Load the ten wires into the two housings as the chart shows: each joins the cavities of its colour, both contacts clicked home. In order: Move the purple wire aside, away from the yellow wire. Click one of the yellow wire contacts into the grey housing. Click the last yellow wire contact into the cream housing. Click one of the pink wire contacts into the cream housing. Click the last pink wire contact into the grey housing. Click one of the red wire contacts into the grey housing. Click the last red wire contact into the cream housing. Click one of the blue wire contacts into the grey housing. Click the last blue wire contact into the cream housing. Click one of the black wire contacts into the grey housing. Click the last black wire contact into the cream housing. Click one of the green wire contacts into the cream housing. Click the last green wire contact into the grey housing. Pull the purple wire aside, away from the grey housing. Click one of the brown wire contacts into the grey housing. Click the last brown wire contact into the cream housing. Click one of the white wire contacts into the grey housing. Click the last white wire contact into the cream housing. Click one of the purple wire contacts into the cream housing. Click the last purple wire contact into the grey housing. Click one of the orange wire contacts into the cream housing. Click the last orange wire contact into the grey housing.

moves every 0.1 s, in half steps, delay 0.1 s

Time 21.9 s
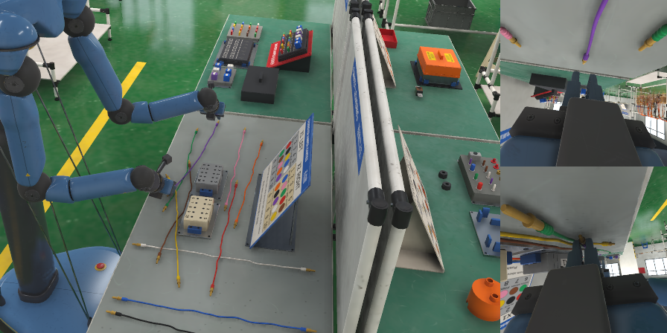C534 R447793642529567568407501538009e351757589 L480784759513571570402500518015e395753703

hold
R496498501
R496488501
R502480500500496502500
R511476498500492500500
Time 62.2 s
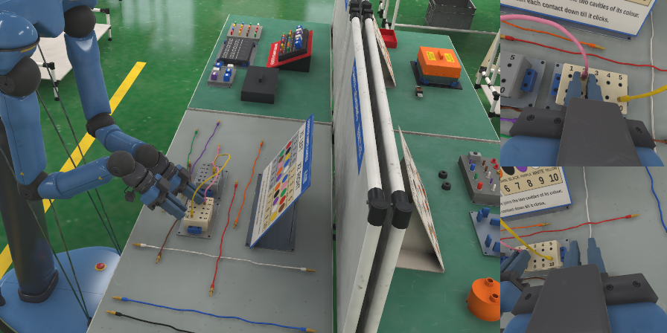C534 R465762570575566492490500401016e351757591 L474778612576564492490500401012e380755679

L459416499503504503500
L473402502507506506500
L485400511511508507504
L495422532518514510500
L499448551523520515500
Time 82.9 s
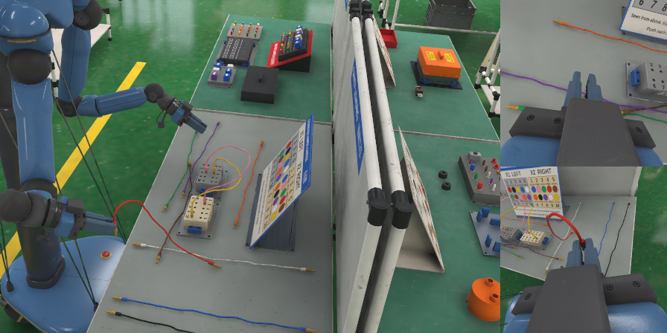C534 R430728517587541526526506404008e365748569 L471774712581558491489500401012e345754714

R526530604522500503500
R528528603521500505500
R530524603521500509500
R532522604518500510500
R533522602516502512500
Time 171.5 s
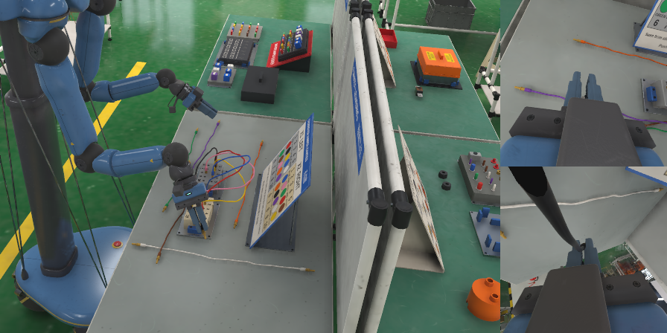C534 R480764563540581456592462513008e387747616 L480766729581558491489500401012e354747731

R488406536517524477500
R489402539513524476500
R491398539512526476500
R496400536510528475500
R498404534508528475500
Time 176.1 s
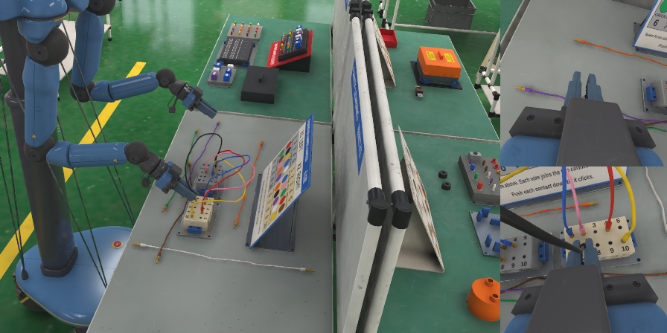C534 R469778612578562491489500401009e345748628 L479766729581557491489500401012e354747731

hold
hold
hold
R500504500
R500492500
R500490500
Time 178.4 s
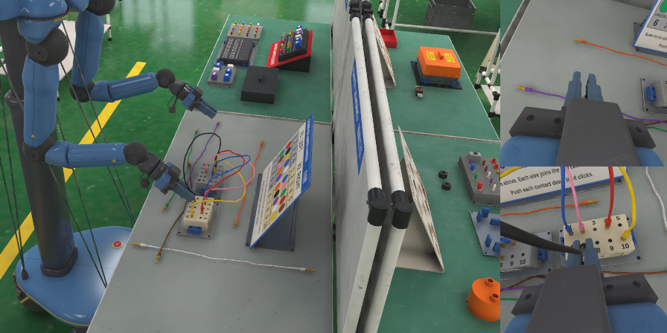C534 R469779613577563491489500401008e345748628 L479766729581557491489500401012e354747731

R502482498
R509484498
R511500498
R506506499
R502504500
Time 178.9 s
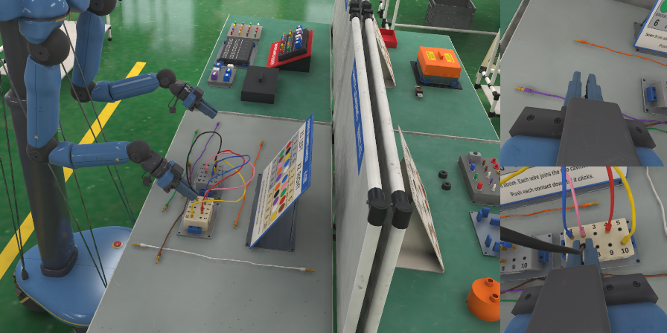C534 R471778612576564492489500401008e347748627 L480766729581558491489500401012e354747731

R500514500
R500522500
R500522500
hold
R500522500
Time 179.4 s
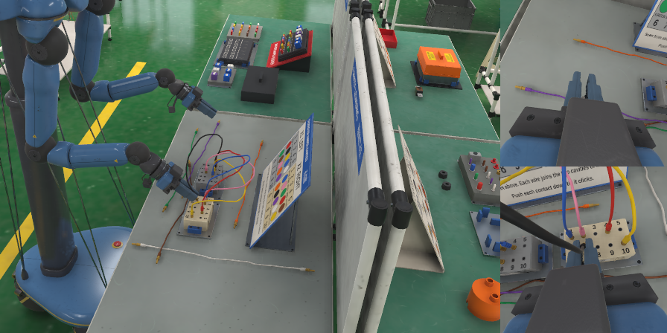C534 R471778612578562491489500401008e346748627 L479766729581557491489500401012e354747731

hold
hold
hold
hold
hold
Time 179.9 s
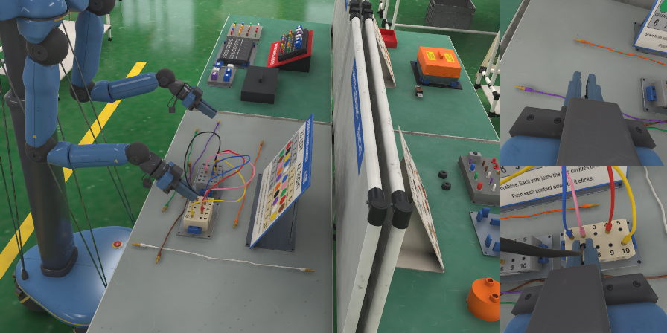C534 R471778612578562491489500401008e346748627 L479766729581557491489500401012e354747731

hold
hold
R500506500
R500492500
R502488498
hold
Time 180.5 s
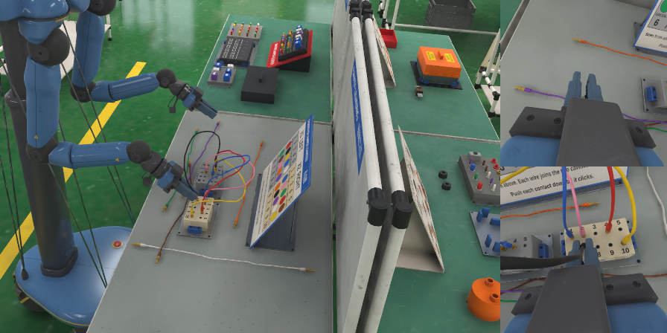C534 R471777612576565492489500401008e347749627 L480766729581558491489500401012e354747731

R498496502
hold
hold
hold
R483480502
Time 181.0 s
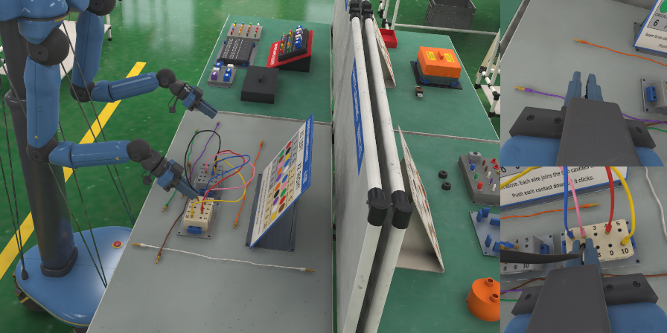C534 R471777612576564492489500401008e347748627 L480766729581558491489500401012e354747731

R462456506498498502500
R446442504494492507500
R442438501489486514500
R452452495483482519500
R468470487481480522500
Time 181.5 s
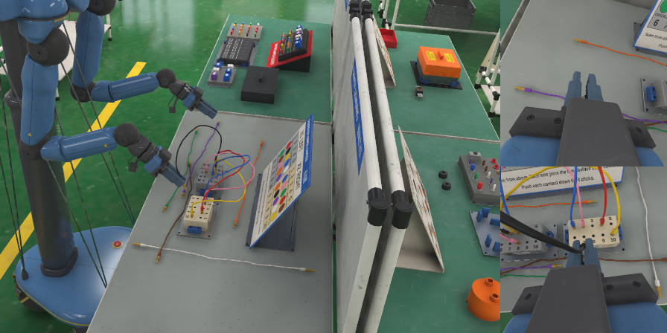C534 R457763613571570493499491400008e341747629 L480766729581558491489500401012e354747731

R478482479480478524500
R481488475480478524500
R482494471481478522500
R485500466480478524500
R490506463480478524500
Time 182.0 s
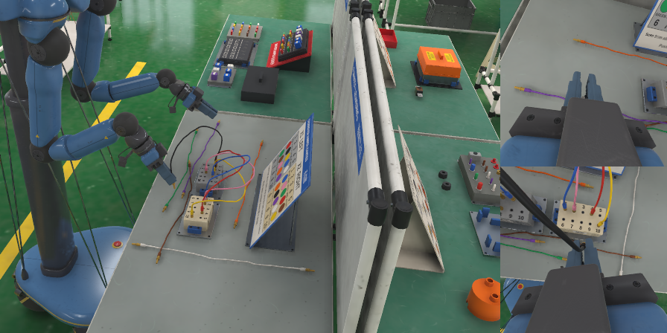C534 R452760605556583492523475406008e352749629 L480766729581558491489500401012e354747731

R493510457481480522500
R496512454481480522500
R498514452480478524500
R501516451480478524500
R503518449481478522500
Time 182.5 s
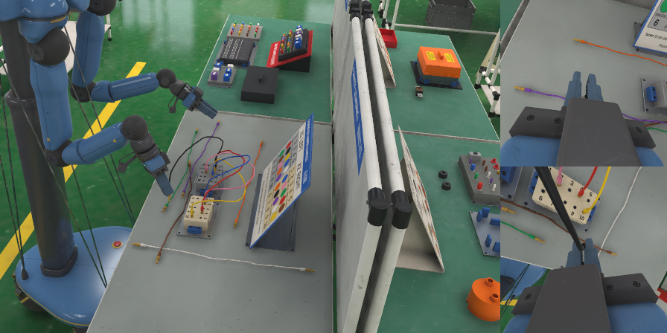C534 R451764593539591486548467419008e364750625 L480766729581558491489500401012e354747731

R506520446481478522500
R508520444481478522500
R511520443479480522500
R513518443479480522500
R513518443481478522500
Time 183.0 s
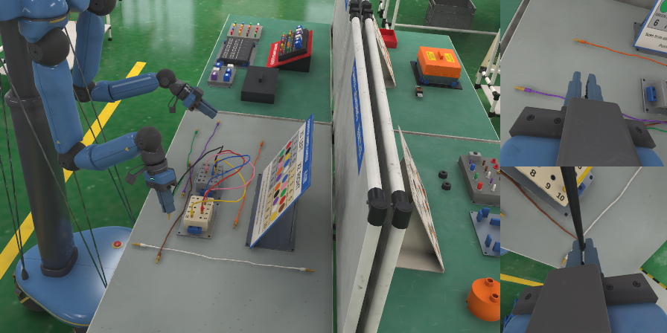C534 R454769577523594474571466438008e375750621 L480766729581558491489500401012e354747731

R513520443481478522500
R515522444479478522500
R514522448479478522500
R515524452479478522500
R514526456481478522500
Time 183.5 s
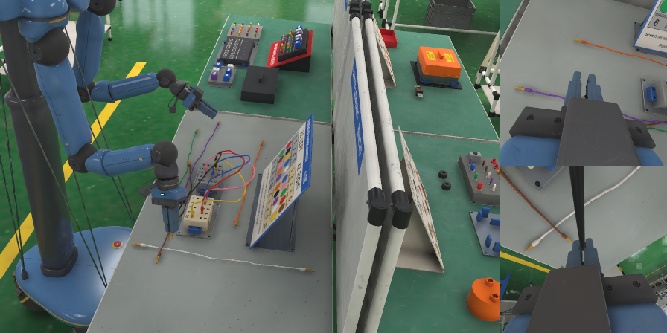C534 R458776562510591460588474461008e383748617 L480766729581558491489500401012e354747731

R513528460481478522500
R512530466479478522500
R508532473479478522500
R505536479481478520500
R503542488481480520500
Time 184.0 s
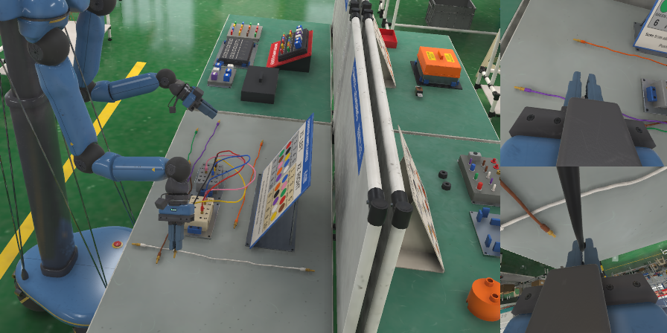C534 R461785553501583445598489484008e387747616 L480766729581558491489500401012e354747731

R501546496483482519500
R500540502487484513500
R499528504492490508510
R497514503497494505507
hold
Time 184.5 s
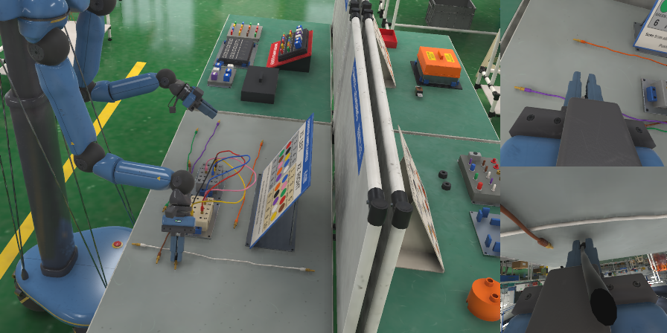C534 R461793553498577436600500497009e387747617 L480766729581558491489500401012e354747731

R498504500500500500500
hold
hold
R502496502
R501482506
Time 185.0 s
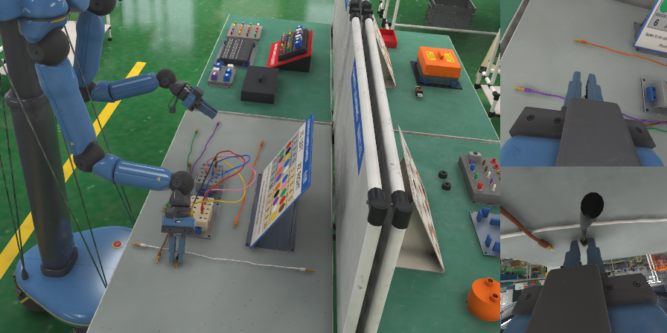C534 R461794553498577436600500497015e386747617 L480766729581558491489500401012e354747731

R500466508
R500460510
R500464510
R501478506
R500492502
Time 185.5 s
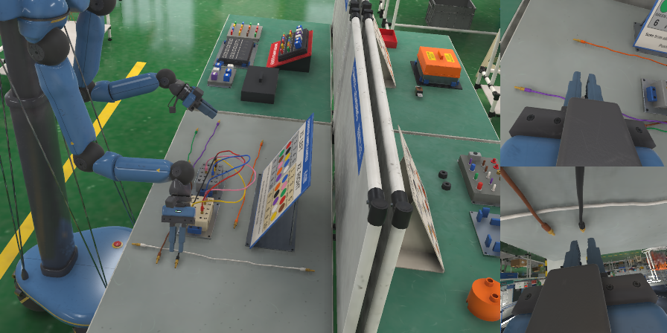C534 R461785556498577436600500497015e386747618 L480766729581558491489500401012e354747731

hold
hold
R502506498508502500500
R502512498516504500500
R502518500523506499500
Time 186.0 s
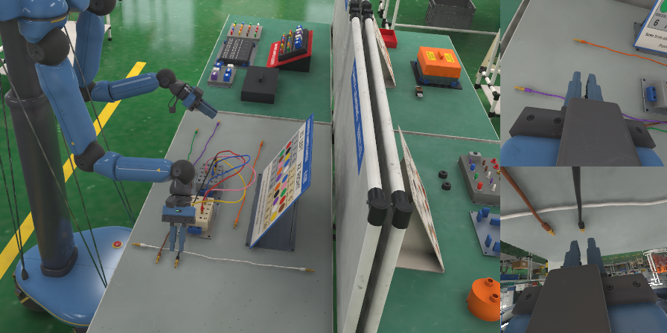C534 R461786556498580441600500496015e388747617 L480766729581558491489500401012e354747731

R502522502525506497500
R503520503523504497500
R501518504521504499500
R500520502
R500520500
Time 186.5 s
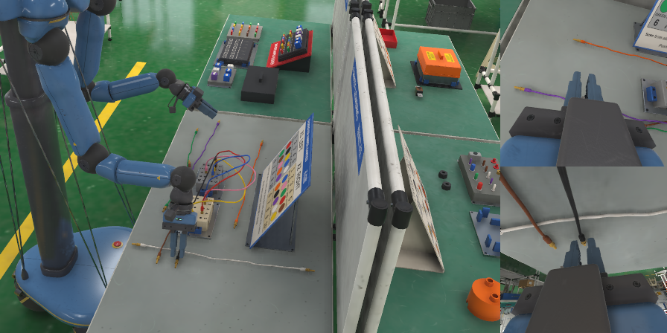C534 R462792556497590457600500491015e391746614 L480766729581558491489500401012e354747731

R500516500502500500500
R500508500
hold
hold
R500500500500500500485
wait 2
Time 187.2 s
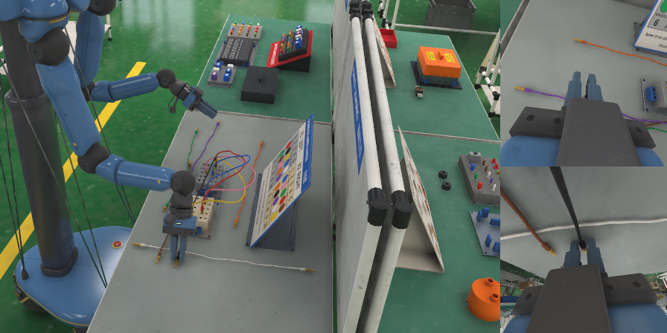C534 R462795556496591458600500491015e391746613 L480766729581558491489500401012e354747731

hold
hold
hold
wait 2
R500474500500504490500
R500446502500508480500
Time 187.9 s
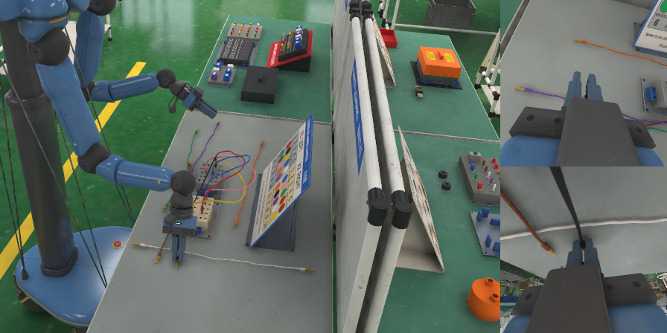C534 R462794556497591458600499491008e390746614 L480766729581558491489500401012e354747731

R502424511502510472500
R506410520503512468500
R512402529503514468500
R516402538505514468500
R519402543505514468500
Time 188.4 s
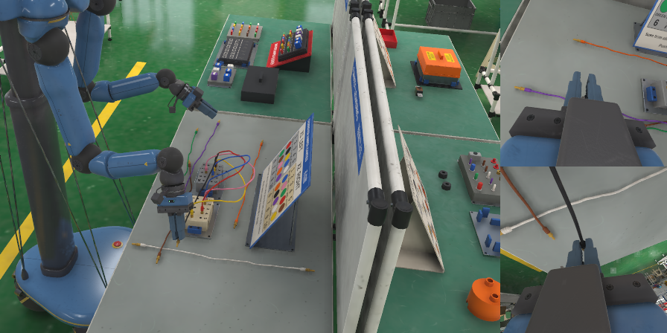C534 R463771561518589459594472480008e385748616 L480766729581558491489500401012e354747731

R521400546503514468500
R523398544503514470500
R525398543502514472500
R526398541502514472500
R524396538500516471500
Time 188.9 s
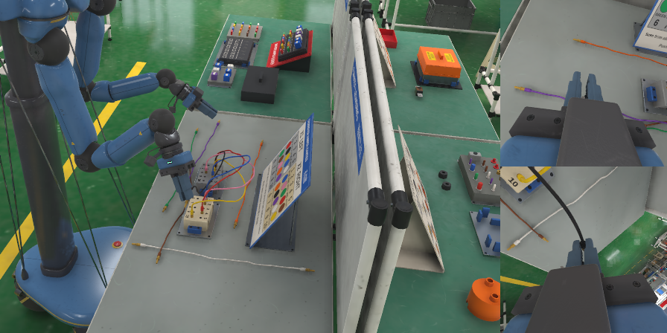C534 R469743574538582458578447467008e390746617 L480766729581558491489500401012e354747731

R525396536500516471500
R525400534501518469500
R521410533499518467500
R515424534499520467500
R507444534505520470500
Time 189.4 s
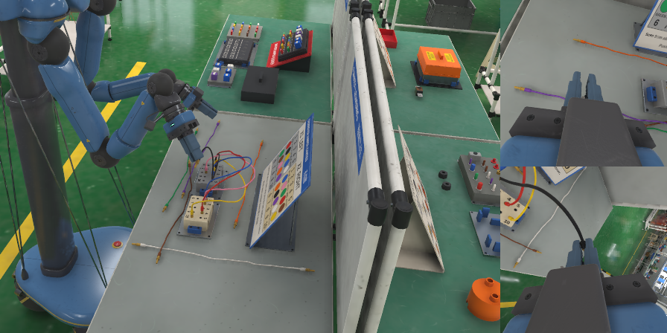C534 R475717583553569450553428456008e401742620 L480766729581558491489500401012e354747731

R500466535512520472500
R493496533519520478500
R483522531526518483500
R475542531530516486500
R473558531533516489500
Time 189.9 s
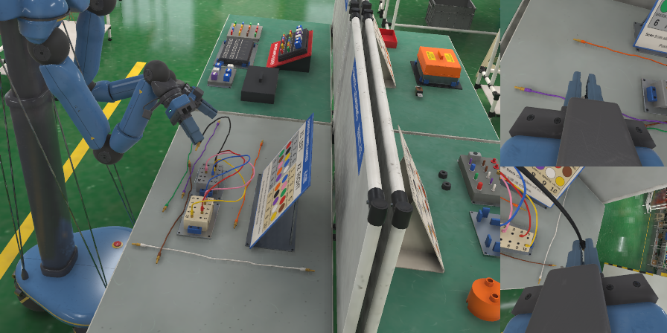C534 R473714593558565451527428436008e397745624 L480766729581558491489500401012e354747731

R471572530533516491500
R471582530533514491500
R473592531535514489500
R477596532535514489500
R480596533533514489500
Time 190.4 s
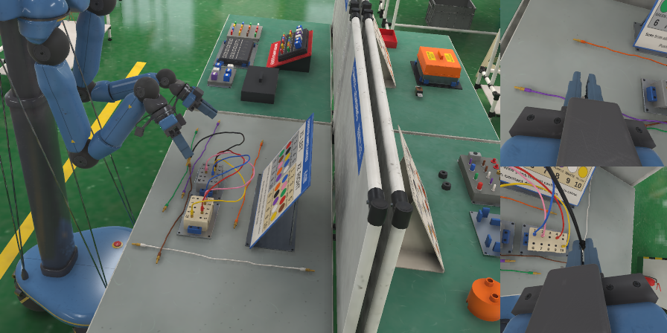C534 R466736601558574465510451413008e373750625 L480766729581558491489500401012e354747731

R487594532534512487500
R495592534533508483500
R502584535530508478500
R510572531526508475500
R517564524525506473500
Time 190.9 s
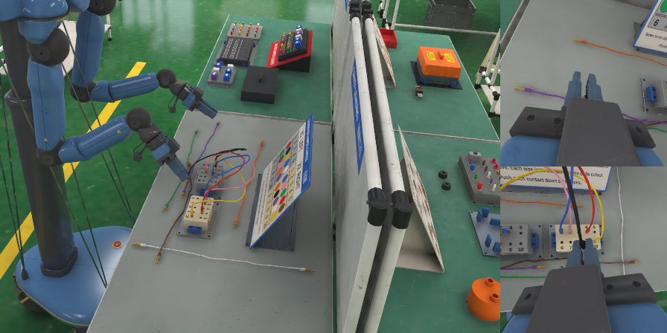C534 R464761610566572481495479402008e350749626 L480766729581558491489500401012e354747731

R524556513523504470500
R528548504521502472500
R527534498513502476500
R522522495508502483500
R512510494
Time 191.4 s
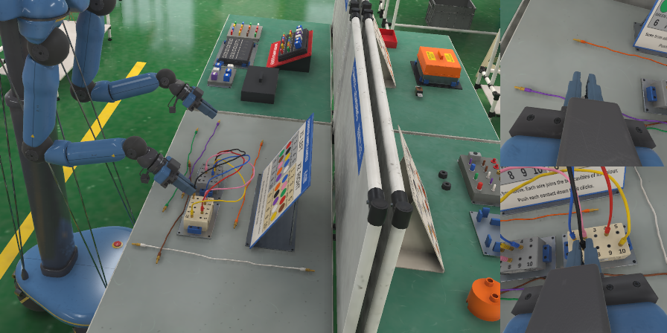C534 R470774613581557490489499401008e343748628 L480766729581558491489500401012e354747731

hold
R500500500
R500500500
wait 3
R500502500
R498506502
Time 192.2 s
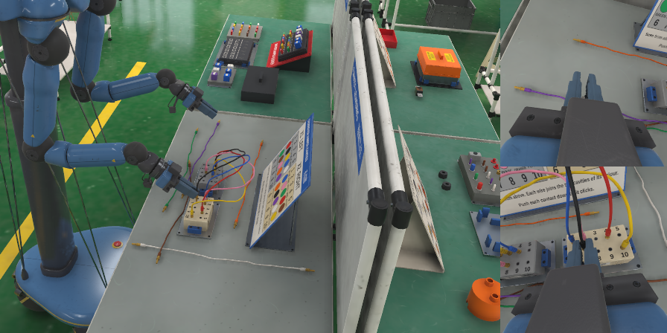C534 R471775612582556491489500401008e344748628 L480766729581558491489500401012e354747731

R498516502
R498522500
R500516500
R500508500500500500500
hold
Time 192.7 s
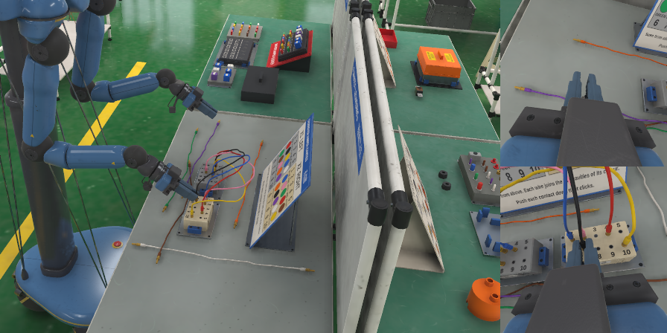C534 R471778612583555490488500401008e343747628 L480766729581558491489500401012e354747731

hold
R500516500
R500524500501500504500
R498526500
R498530500501500506500
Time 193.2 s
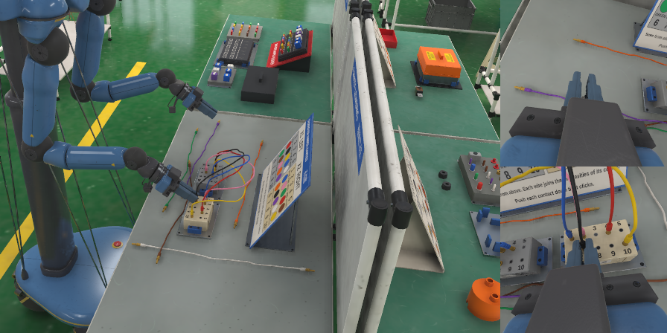C534 R471780612583555490488500401008e343747628 L480766729581558491489500401012e354747731

R498530500
hold
hold
R498512500501498504500
R500506500502498502510
R500504500502500502504
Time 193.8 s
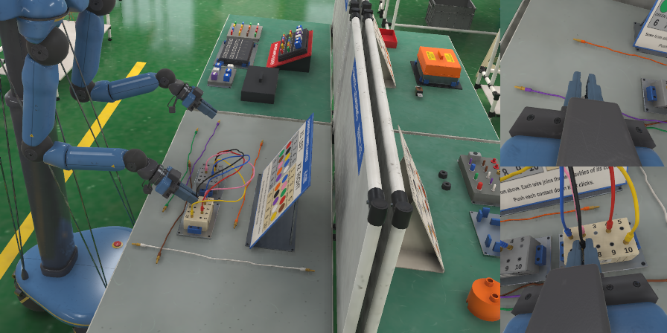C534 R471781612583555491489500401008e343747628 L480766729581558491489500401012e354747731

hold
hold
hold
R500502500500500502500
R498500500
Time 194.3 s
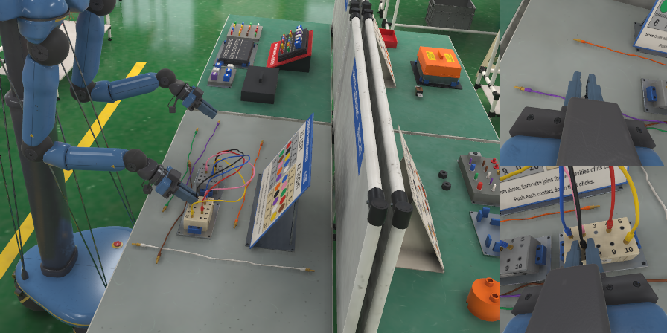C534 R471781612583555491489500401012e343747628 L480766729581558491489500401012e354747731

R479488501
R458474505
R452464506500500502500
R458466505501500504500
R477480503501500504500
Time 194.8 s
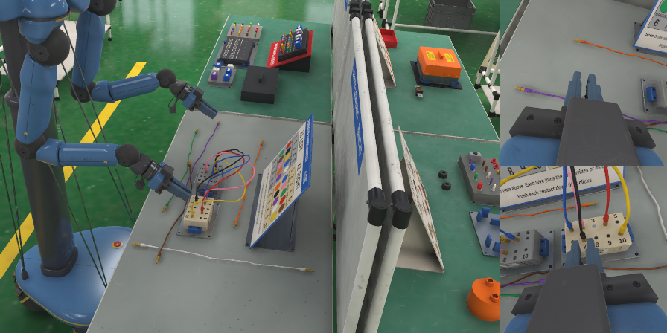C534 R462775613582557491489500401012e334745629 L480766729581558491489500401012e354747731

hold
R502500500
hold
R500498500
R500490500e500492500 L498492500e500492500
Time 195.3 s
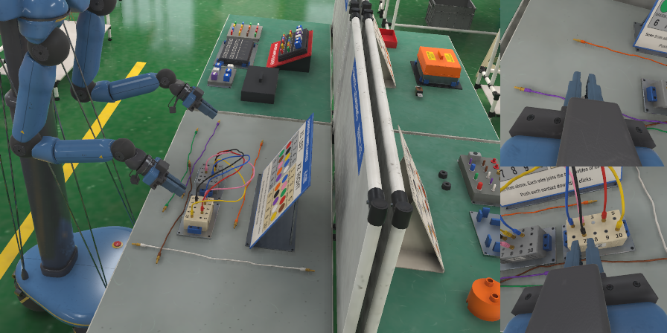C534 R461774613581558491489500401012e334745629 L480766729581558491489500401012e354747731

R500478500e500478500 L500478500e500478500
R500466500e500464500 L500464500e500464500
R500456500e500458500 L500454500e500458500
R500444500e500458500 L500446500e502458500
R500450500e500460500 L500450500e502460500
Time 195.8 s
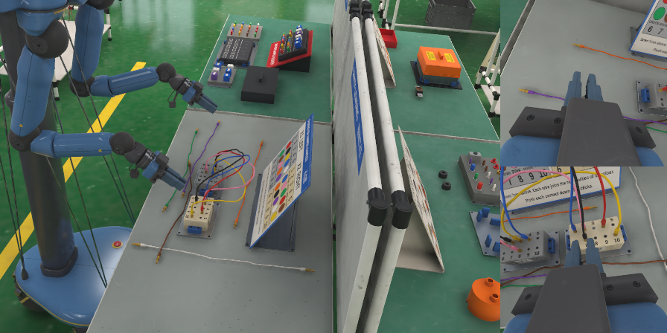C534 R461765613581558491489500401012e334736629 L480757729581558491489500401012e354738731

R500460500e500460500 L500458500e500460500
R500462500e500460500 L500462500e500460500
R500460500e500460500 L500460500e500460500
R500462500e500460500 L500462500e500460500
R500460500e500460500 L500460500e500460500
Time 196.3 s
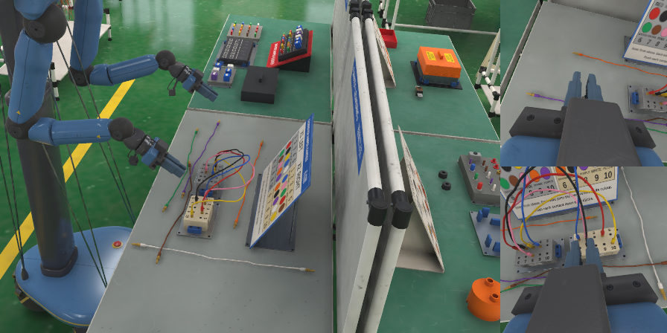C534 R461753613581558491489500401012e334724629 L480745729581558491489500401012e354727731

R500460500e500460500 L500462500e500460500
R500464500e498460500 L500464500e498460500
R500472500e498460500 L500472500e496460499
R498486500e498474502 L500484500e498474500
hold
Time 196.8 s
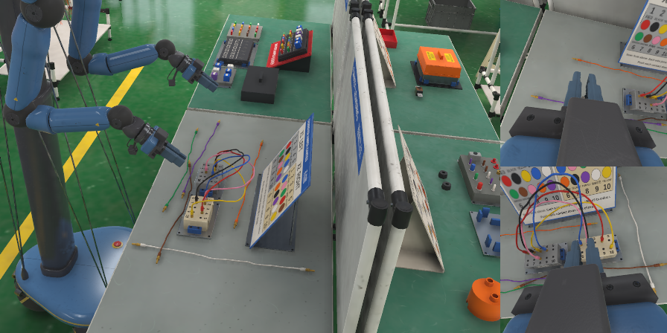C534 R461744613581558491489500401012e334714629 L480736729581558491489500401012e354717731

hold
hold
hold
R498500502494494507503
R495504503491488514500
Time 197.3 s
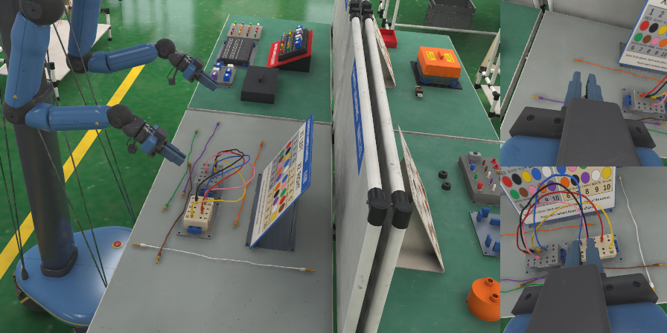C534 R460744614580559492491498400012e334715629 L480736729581558491489500401012e354717731

R495506505487486522500
R493508505482482527500
R491510504482480527500 L500500500
R491512504484482527500
R490510506481482529500
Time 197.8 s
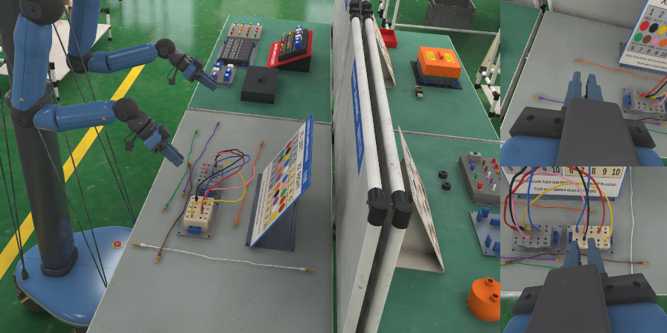C534 R458747615566575493509483402015e341717628 L480736729581558491489500401012e354717731

R490510506481480529500
R490510506484480527500
R490512506484480527500
R490514506481482529500
R490514506481482529500
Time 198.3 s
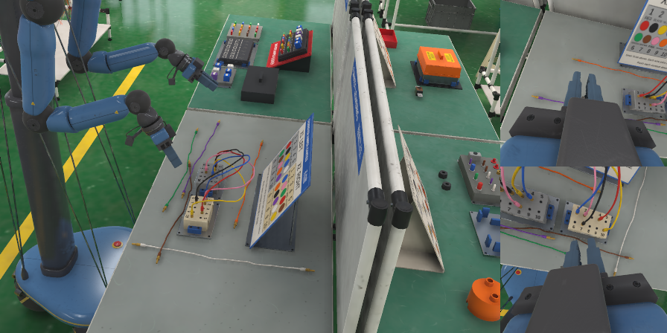C534 R455750616546588489533472410015e351719625 L480736729581558491489500401012e354717731

R488512506481480529500
R488514508482480527500
R488516508482482527500
R486518507483482529500
R488518508483480529500
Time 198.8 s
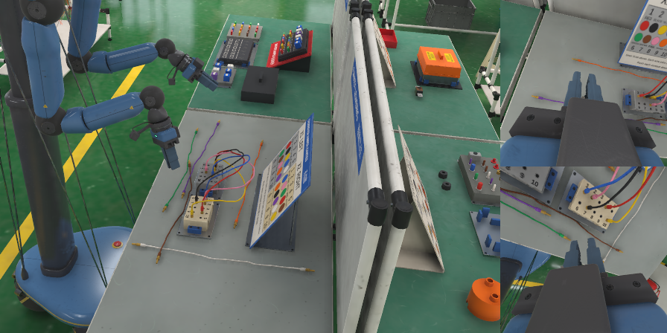C534 R452755618524595479557469424015e361720625 L480736729581558491489500401012e354717731

R488520508482480527500
R486520507482482527500
R486522509483482529500
R488526510483480529500
R488528508482480527500
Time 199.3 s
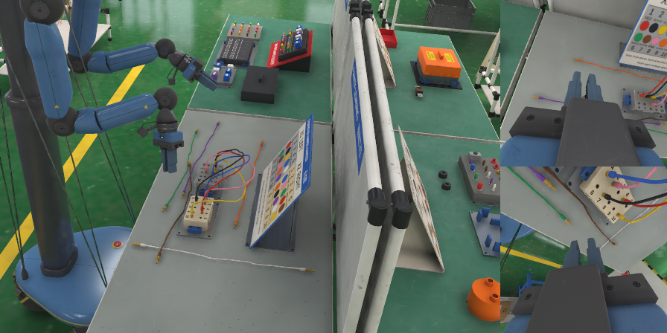C534 R449761620504594465577475441015e369720626 L480736729581558491489500401012e354717731

R488532506482482527500
R490534506482482527500
R490538506482480527500
R493542505484480527500
R493550503484482527500
